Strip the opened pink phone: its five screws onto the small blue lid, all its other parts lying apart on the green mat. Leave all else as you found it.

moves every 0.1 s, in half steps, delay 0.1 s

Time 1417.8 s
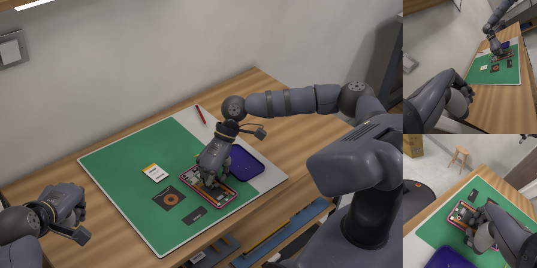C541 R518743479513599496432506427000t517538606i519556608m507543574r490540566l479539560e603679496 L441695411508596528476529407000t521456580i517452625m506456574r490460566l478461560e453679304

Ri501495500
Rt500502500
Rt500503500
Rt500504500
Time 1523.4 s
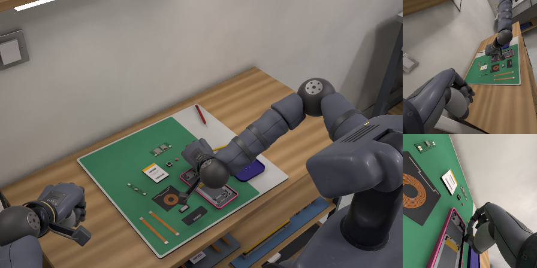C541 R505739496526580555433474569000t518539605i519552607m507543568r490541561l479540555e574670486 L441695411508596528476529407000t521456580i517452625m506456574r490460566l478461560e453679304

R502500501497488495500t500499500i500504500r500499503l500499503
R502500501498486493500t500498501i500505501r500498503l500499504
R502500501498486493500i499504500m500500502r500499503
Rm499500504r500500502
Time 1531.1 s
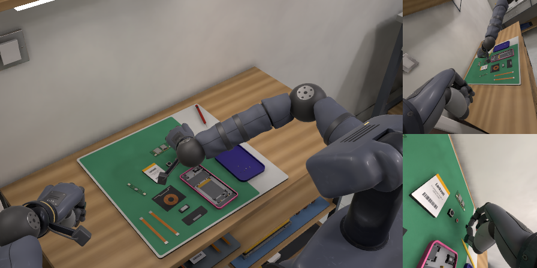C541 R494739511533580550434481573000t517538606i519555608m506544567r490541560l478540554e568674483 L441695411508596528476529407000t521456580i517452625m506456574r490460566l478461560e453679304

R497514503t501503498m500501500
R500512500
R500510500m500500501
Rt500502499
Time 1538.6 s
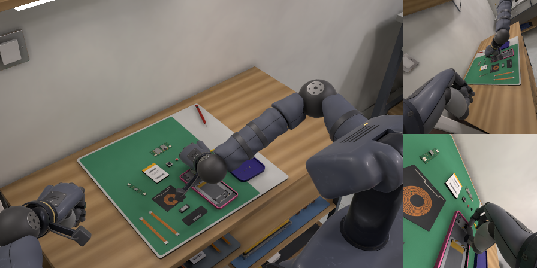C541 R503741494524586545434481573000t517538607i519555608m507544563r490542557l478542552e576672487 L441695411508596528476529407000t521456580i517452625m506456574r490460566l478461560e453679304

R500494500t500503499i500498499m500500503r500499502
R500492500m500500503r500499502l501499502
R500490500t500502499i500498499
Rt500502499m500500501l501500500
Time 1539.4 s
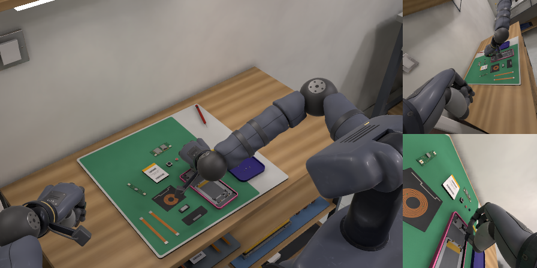C541 R503739494524586544433482572000t517541606i519553607m507544566r490542559l478540554e576671487 L441695411508596528476529407000t521456580i517452625m506456574r490460566l478461560e453679304

R503490500485468496500t500492501i499508501r500498504
R501490498485466496500t500492501i499508501r500498504l501499506
R500492500485466496500m500500502r500498503l501498503
R500494500485466496500m500500502r500500502l500499503e544488513
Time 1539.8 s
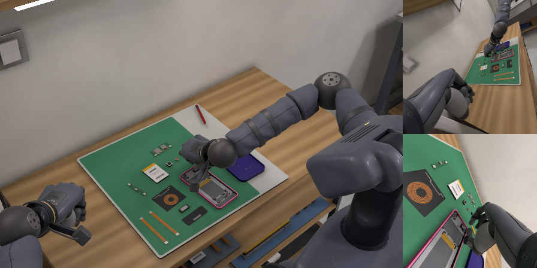C541 R503738494517590540417490556003t517534606i518560608m507543569r490540563l479540558e584669491 L442695411508596528476529407000t521456580i517452625m506456574r490460566l478461560e453679304

R500496500485466496500m499500505r500500502l500500501
R500498500485466496500
R502498501484466494500m500500502r500501501
R502498501484466494500m500501501r500501501
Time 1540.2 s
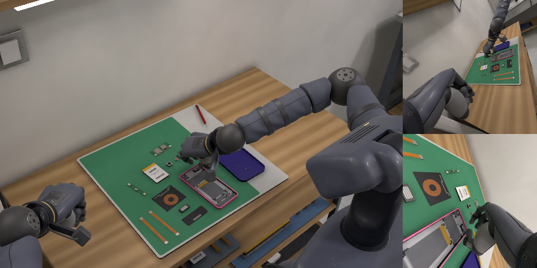C541 R503737494511594534406499533005t517533607i518562608m506543574r490539565l479539559e593667493 L441695411508596528476529407000t521456580i517452625m506456574r490460566l478461560e453680304

R499498502485466496500e525496505
R499500502485466496500
R500500500485466496500
R500500500484466497500
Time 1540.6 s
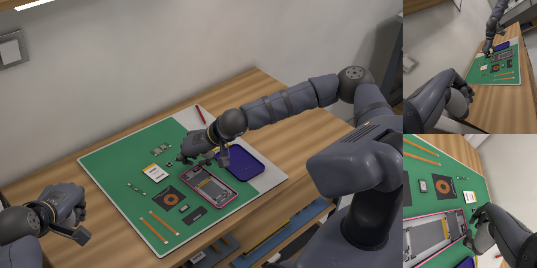C541 R502737493507597525400505508006t517532607i518562608m506544574r490540566l479539559e599666494 L441695411508596528476529407000t521456580i517452625m506456574r490460566l478461560e453679304

R500498503485466496500
R500500503485466496500
R500500500485464496500
R500500500485464496500
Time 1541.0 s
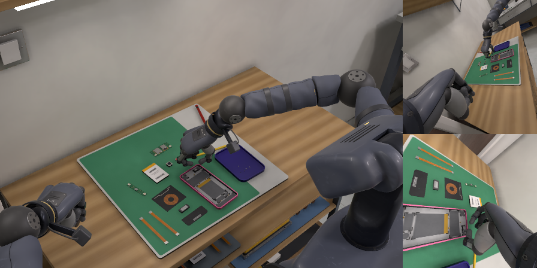C541 R502737493505599515402507481006t517532607i518562608m506544574r490540566l479539559e601670495 L441695411508596528476529407000t521456580i517452625m506456574r490460566l478461560e453679304

R500500500484466494500
R500500500484466494500
R497500500487464494500
R497502500487464494500
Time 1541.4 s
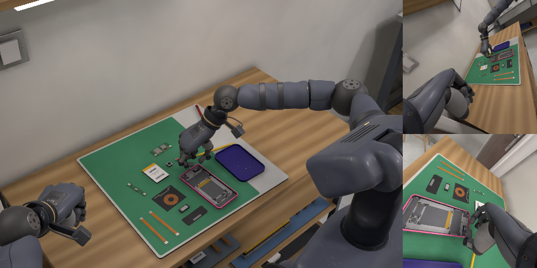C541 R502737493506600505411507456006t517532607i518562608m506544574r490540566l479539559e598677495 L441695411508596528476529407000t521456580i517452625m506456574r490460566l478461560e453679304

R500502500485466496500e462516492
R500502500485466496500
R499508502490474497500
R498518499494486498500
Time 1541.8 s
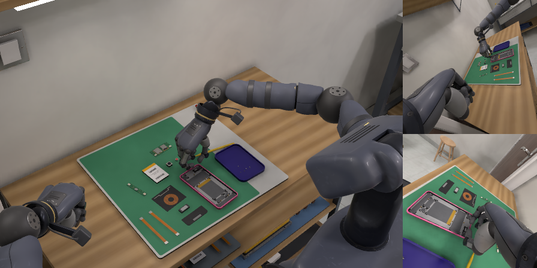C541 R502737493509600496425504434006t517532607i518562608m506544574r490540566l479539559e590682493 L441695411508596528476529407000t521456580i517452625m506456574r490460566l478461560e453680304

R498516499
R500508500
hold
hold
hold
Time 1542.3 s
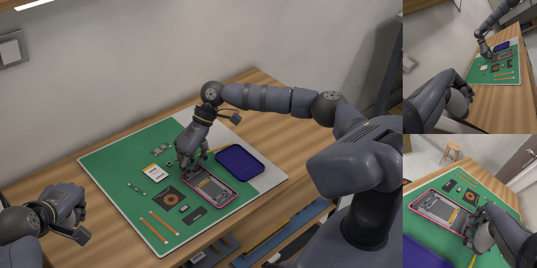C541 R502740493510599495428504431006t517532607i518562608m506544574r490540566l479539559e587684492 L441695411508596528476529407000t521456580i517452625m506456574r490460566l478461560e453679304

R500506500
R499512502
R499514502
R500510500
R501508498
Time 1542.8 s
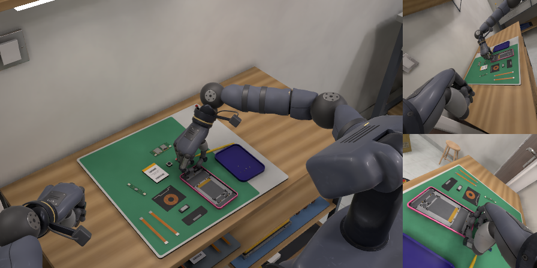C541 R501742493510599495427504431006t517532607i518562608m506544574r490540566l479539559e587686492 L441695411508596528476529407000t521456580i517452625m506456574r490460566l478461560e453679304

hold
R500504500
hold
hold
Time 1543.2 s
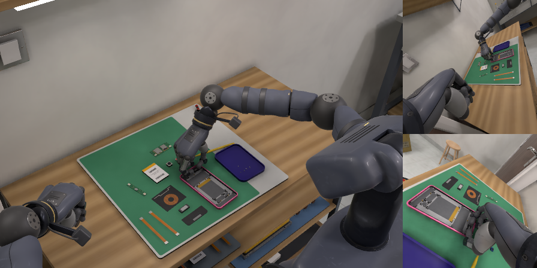C541 R501743493510599495427504431005t518532606i518562608m506544574r490540566l479539559e587686492 L442695411508596528476529407000t521456580i517452625m506456574r490460566l478461560e453679304

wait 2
Rt500505500i500495500
hold
Rt500502500i501495500
Rt500499499i500499499
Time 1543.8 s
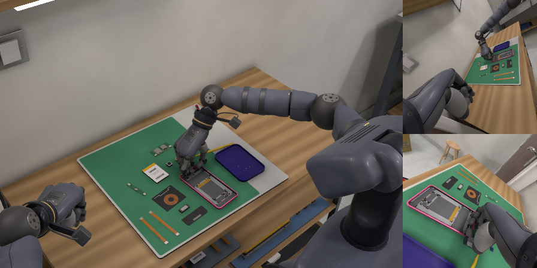C541 R501743493510599495427504431002t517534607i518559609m506544574r490540566l479539559e587686492 L442695411508596528476529407000t521456580i517452625m506456574r490460566l478461560e453679304

Rt501501498i501496498m500500498r500500499l500500499
Rt500503498m500500497r500500497l501500497
Rm500500497
Rm500500497r500500497
Ri500496498m500500497r500500497l500500498
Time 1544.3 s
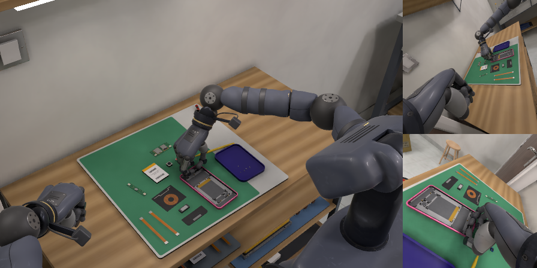C541 R501743493510599495427504431003t518534606i519558608m506544572r490540564l479539557e586686492 L441695411508596528476529407000t521456580i517452625m506456574r490460566l478461560e453679304

Rm500500497l500500498
Rm500500497r500500497l500500498
hold
Rm500500497r500501498l500501498
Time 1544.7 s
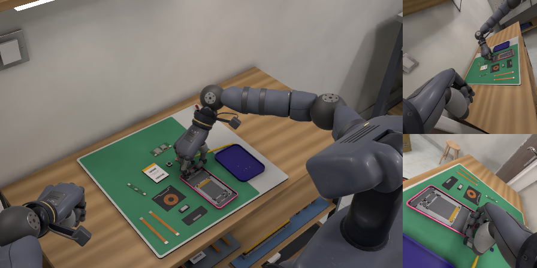C541 R501743493510599495427504431003t517534606i518558608m506544568r490540560l479539555e586686492 L441695411508596528476529407000t521456580i517452625m506456574r490460566l478461560e453679304

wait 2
Rr499501499
hold
R500498500
hold
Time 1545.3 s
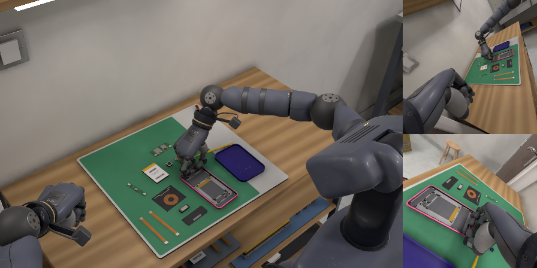C541 R501743493510599495427504431003t517534606i518558608m506544565r490541558l479540553e586686492 L441695411508596528476529407000t521456580i517452625m506456574r490460566l478461560e453679304

hold
R500498500
R500496500
R500494500
R500494500
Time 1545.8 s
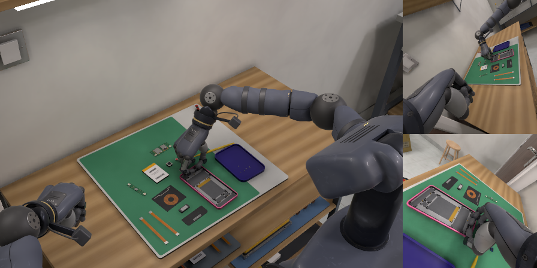C541 R501743493510599495427504431003t517534606i518558608m506544565r490542558l478540553e586686492 L441695411508596528476529407000t521456580i517452625m506456574r490460566l478461560e453679304

R500494500
R500492500
R501492498
R501490498
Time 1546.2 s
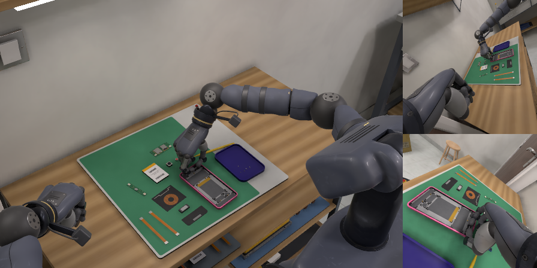C541 R501742493510599495427504431003t517534606i518558608m506544565r490542558l478540553e586685492 L441695411508596528476529407000t521456580i517452625m506456574r490460566l478461560e453679304

R502490501
R502492501
hold
hold
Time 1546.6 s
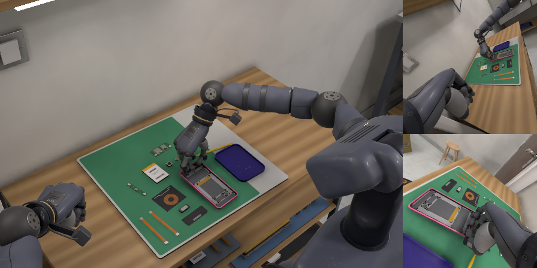C541 R501740493510599495427504431003t517534606i518558608m506544565r490542558l478540553e587685492 L441695411508596528476529407000t521456580i517452625m506456574r490460566l478461560e453679304

hold
R500504500
R500510500
R500512500
R500510500
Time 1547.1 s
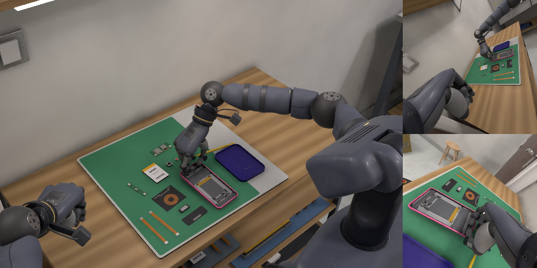C541 R501741493510599495427504431003t517534606i518558608m506544565r490542558l478540553e587685492 L441695411508596528476529407000t521456580i517452625m506456574r490460566l478461560e453679304

R500508500
R500506500
R500504500
R500504500
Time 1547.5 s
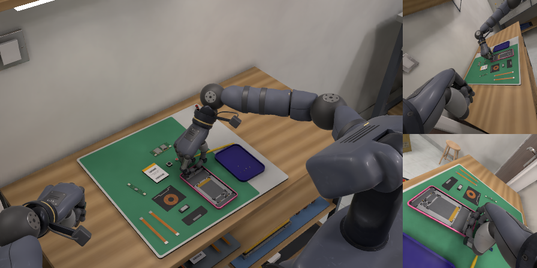C541 R501743493510599495427504431003t517534606i518558608m506544565r490542558l478540553e587686492 L441695411508596528476529407000t521456580i517452625m506456574r490460566l478461560e453679304

hold
hold
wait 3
Rt500502500i500498499
Rt500500499i500499500
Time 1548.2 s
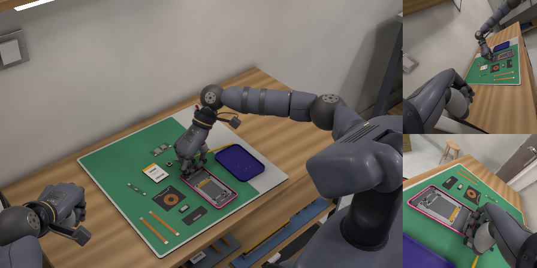C541 R501743493510599495427504431003t517534606i518558608m506544565r490542558l478540553e587687492 L441695411508596528476529407000t521456580i517452625m506456574r490460566l478461560e453679304

Rt500498500i500502500
hold
Ri500503500
Rt500501500m500500504r500500503l500500502
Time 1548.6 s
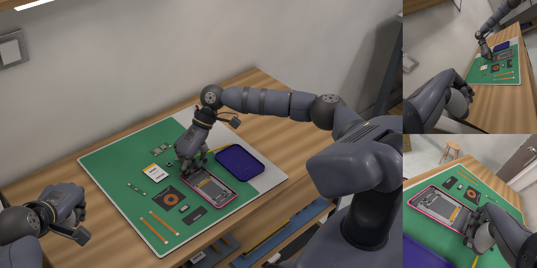C541 R501743493510599495427504431005t517532606i518560608m506544565r490542558l478540553e587687492 L441695411508596528476529407000t521456580i517452625m506456574r490460566l478461560e453679304

Rt500501500m500500505
Rl500500502
R501500498502500504500m500500504r500500502l500500502
R501500498504500511500i500500499m500500504r500500502
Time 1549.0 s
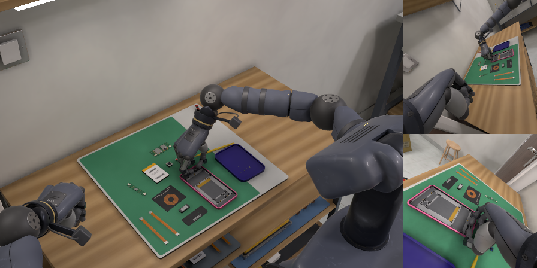C541 R501743493510599495427504431005t517533606i518561609m506544570r490541561l478540555e587687492 L441695411508596528476529407000t521456580i517452625m506456574r490460566l478461560e453679304

R503500500504500511500m500500502r500500502l500500502
R502500501m500500501r500500502
hold
Rm500500501l501500501
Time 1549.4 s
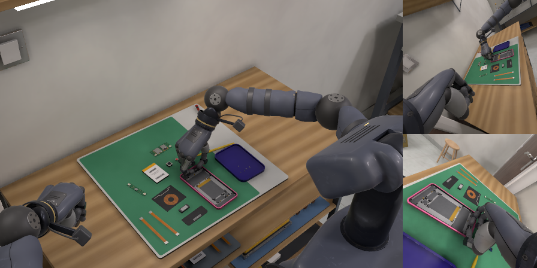C541 R501743493504600498427501431005t517533606i518562608m506544573r490541563l478540557e590687493 L442695411508596528476529407000t521456580i517452625m506456574r490460566l478461560e453679304

Rr500499501
hold
Rr500499501l500499501
Rt500505500i500495500m500500501r500500502l501499502
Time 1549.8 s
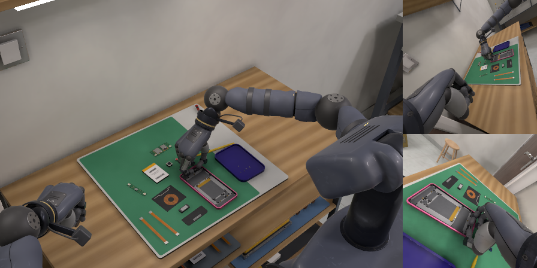C541 R501743493504600498427501431005t517533606i518562608m506544573r490541564l478540558e590687493 L442695411508596528476529407000t521456580i517452625m506456574r490460566l478461560e453679304

hold
Rt500499500i500495500r500500501
Rt500498500i500499500
Rt501501498i501497498m500500499r500500498l500500499
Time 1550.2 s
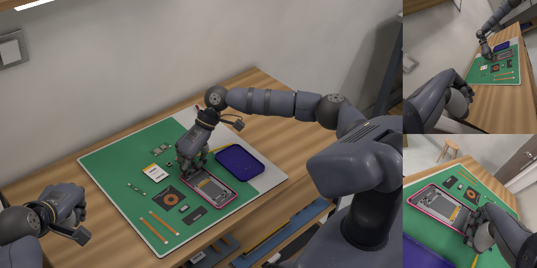C541 R501743493504600498427501431001t517535607i518558608m506543574r490540566l479539560e590687493 L442695411508596528476529407000t521456580i517452625m506456574r490460566l478461560e453679304

Rt501503498i501497498m500500497r500500497l500500497
hold
Rt500503499m500500497r500500497l500500497
Rm500500497r500500497
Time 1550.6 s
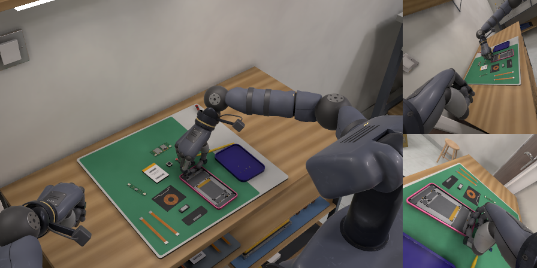C541 R501743493504600498427501431002t518534606i519558608m506543572r490540564l479539557e590687493 L441695411508596528476529407000t521456580i517452625m506456574r490460566l478461560e453679304

Rm500500497l500501498
Rm500500497r500501498l500501498
hold
hold
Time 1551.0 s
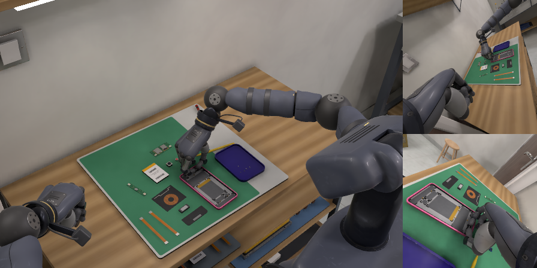C541 R501743493504600498427501431002t518534606i519557608m506543567r490541560l478540554e590687493 L441695411508596528476529407000t521456580i517452625m506456574r490460566l478461560e453679304

Rm500501499r500501498
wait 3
R500498500
hold
R500496500
R500496500
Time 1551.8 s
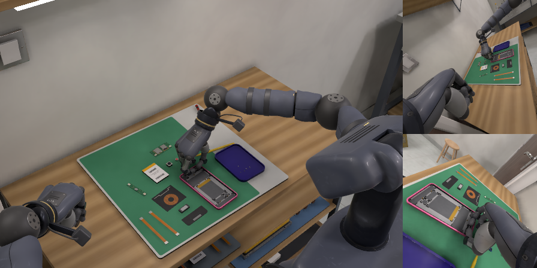C541 R501743493504600498427501431002t518534606i519557608m506544566r490542559l478540554e590687493 L441695411508596528476529407000t521456580i517452625m506456574r490460566l478461560e453679304

R500494500e503492500
R500494500e503492500
R500492500e503494500
R501492498e499494502
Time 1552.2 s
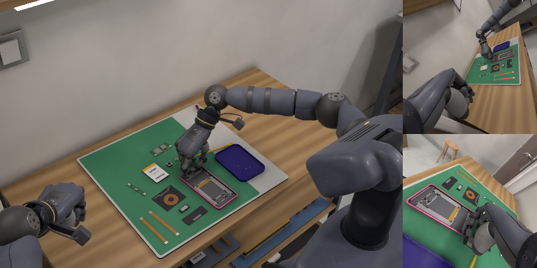C541 R501742493504600498427501431002t518534606i519557608m506544566r490542559l478540554e590686493 L441695411508596528476529407000t521456580i517452625m506456574r490460566l478461560e453679304

R500490500
hold
R500496500
hold
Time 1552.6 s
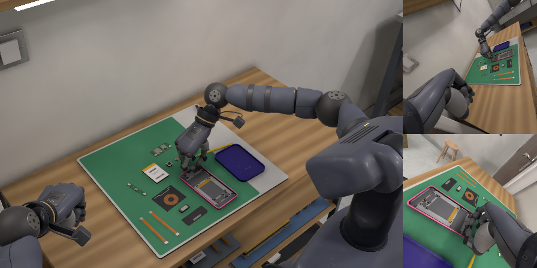C541 R501740493504600498427501431002t518534606i519557608m506544566r490542559l478540554e590685493 L441695411508596528476529407000t521456580i517452625m506456574r490460566l478461560e453680305

hold
R489500504
R477498509
R465498510
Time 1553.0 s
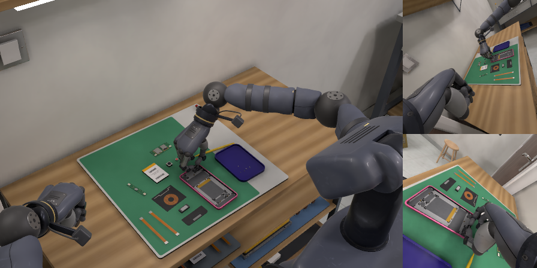C541 R500740494504600497427501431002t518534606i519557608m506544566r490542559l478540554e589685493 L442695411508596528476529407000t521456580i517452625m506456574r490460566l478461560e453680305

R459500512
R464506512
R475512508
R489514504502500501500
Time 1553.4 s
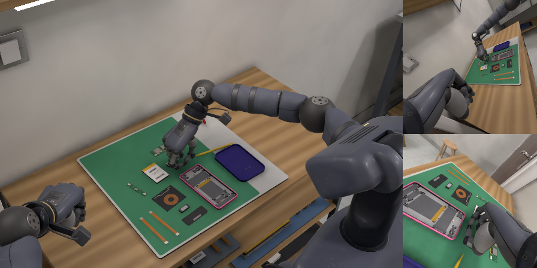C541 R492741496504600497427501431002t518534606i519557608m506544566r490542559l478540554e579686489 L441695411508596528476529407000t521456580i517452625m506456574r490460566l478461560e453680305

R496512502
R500510500
R500508500
hold
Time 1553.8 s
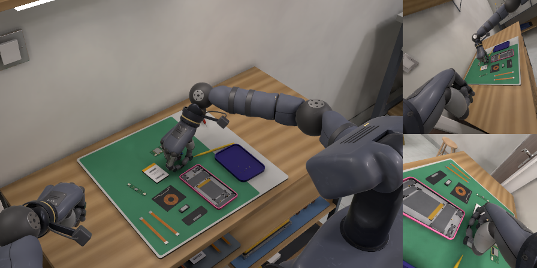C541 R491743496504600498427501431002t518534606i519557608m506544566r490542559l478540554e577688488 L442695411508596528476529407000t521456580i517452625m506456574r490460566l478461560e453680305

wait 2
Rt500502499i500498499
Rt499500500i500499500
Rt500498500i500502500
Rt500497501i500503500
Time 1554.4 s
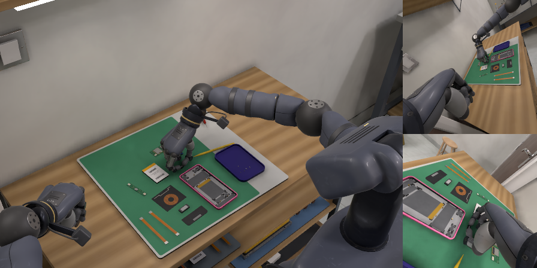C541 R491744496503600498427501431002t517534606i519558608m506544566r490542559l478540554e577688488 L441695411508596528476529407000t521456580i517452625m506456574r490460566l478461560e453680305

Rt501498500i500504500m500500501r500500501l500500501
Ri499503500m500499504r500498503l500500502
Rt500501500m500499505r500499505
Rm500500505r500499505
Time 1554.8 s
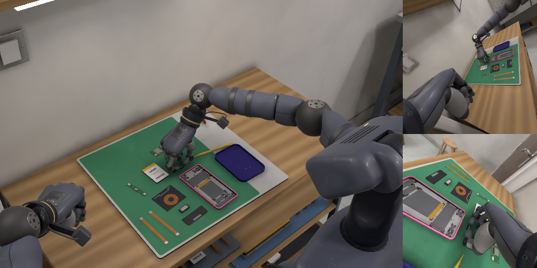C541 R491744496503600498427501431006t518531607i519561608m506544568r490541560l478540555e577688488 L441695411508596528476529407000t521456580i517452625m506456574r490460566l478461560e453680305

Rm500500502r500501503l500500502
Rm500500502r500500502
R500496500m500500502r500500502
R500492500l500500501
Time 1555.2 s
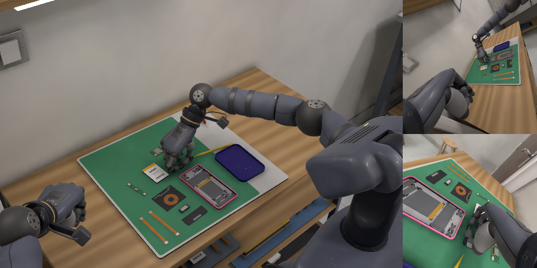C541 R491744496503600498427501431006t518532607i518562608m506543572r490541565l478540557e577688488 L441695411508596528476529407000t521456580i517452625m506456574r490460566l478461560e453680305

R501488498l501499502
R501484498
R500484500
hold
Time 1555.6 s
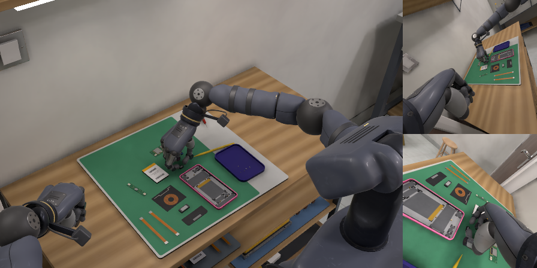C541 R491741496504600498427501431006t518532607i518562608m506544574r490540566l479539559e577687488 L441695411508596528476529407000t521456580i517452625m506456574r490460566l478461560e453680305

hold
hold
R506460499t499492500i499508500e509472505
R511422499500502500500t498484501i498516500e522454511
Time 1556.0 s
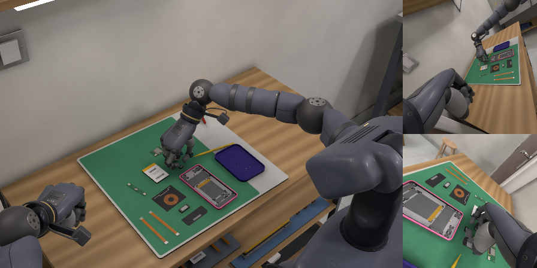C541 R491740496503600498427501431006t518532607i518562608m506544574r490540566l479539559e577686488 L441695411508596528476529407000t521456580i517452625m506456574r490460566l478461560e453680305

R523428498500516500500t497481508i497521510e546454520
R534458494500528500500t497485509i498515510e569468526
R539470496500534500500t498491507i499509507e580472525
R545474496500536500500t499495503i500502502
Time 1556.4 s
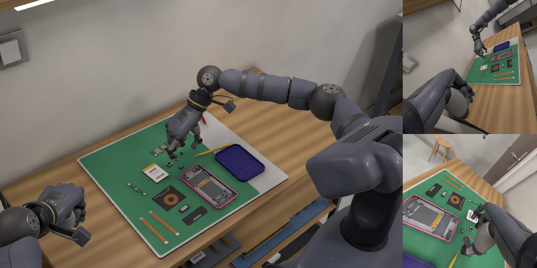C541 R495727496503600498420501440035t515514614i515583616m506544574r490540566l479539559e586677492 L441695411508596528476529407000t521456580i517452625m506456574r490460566l478461560e453680305

R546474494502536501500t500497502
R546476491500534500500t501498501
R546476491500534500500
R545476493500536500500t501500500
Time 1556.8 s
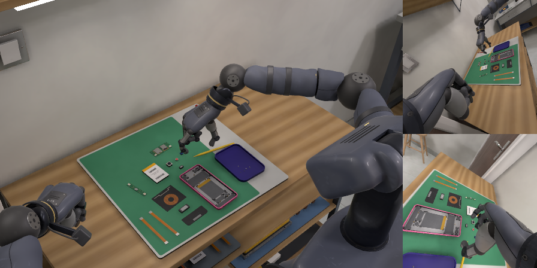C541 R505721494502600498407501463041t514508617i515585618m506544574r490540566l479539559e603671496 L442695411508596528476529407000t521456580i517452625m506456574r490460566l478461560e453680305

R546476494500536500500
R548476493500536500500
R546476491500534500500e557464490
R545476493500534500500
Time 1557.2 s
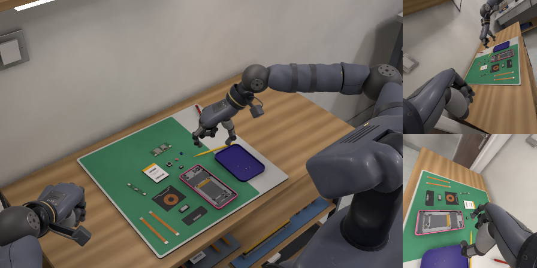C541 R515716493501600498401501489041t515508617i515585618m506544574r490540566l479539559e618665495 L441695411508596528476529407000t521456580i517452625m506456574r490460566l478461560e453680305

R545476493500536500500
R545476493501536498500
R546476494501536498500
R546476494500536500500
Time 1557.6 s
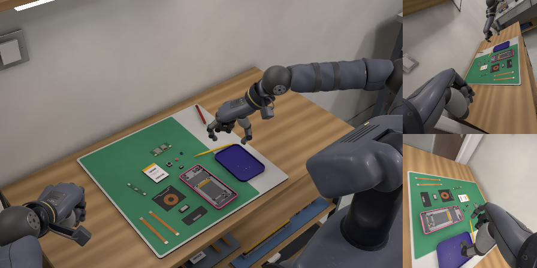C541 R525711491500600499401501516041t515508617i515585618m506544574r490540566l479539559e629659492 L442695411508596528476529407000t521456580i517452625m506456574r490460566l478461560e453679304

R545476493500536500500
R545476493501534498500e534482484
R545476493501534498500e532480483
R545476493500536500500
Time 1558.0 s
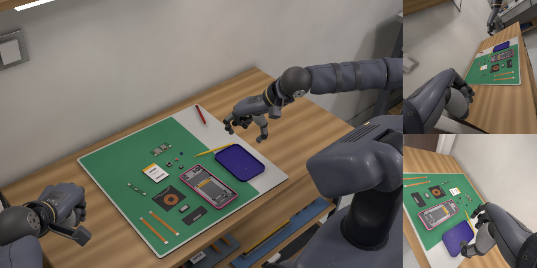C541 R535706490500600499409500542041t515508617i515585618m506544574r490540566l479539559e638655489 L442695411508596528476529407000t521456580i517452625m506456574r490460566l478461560e453679304

R546476491500536500500
R544478494501532498500
R525486498501518498500
R507496498500506500500
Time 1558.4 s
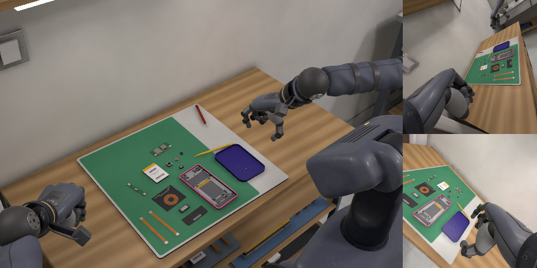C541 R545701488500600500423500564041t515508617i515585618m506544574r490540566l479539559e645653486 L442695411508596528476529407000t521456580i517452625m506456574r490460566l478461560e453679304

R500500500
hold
hold
hold
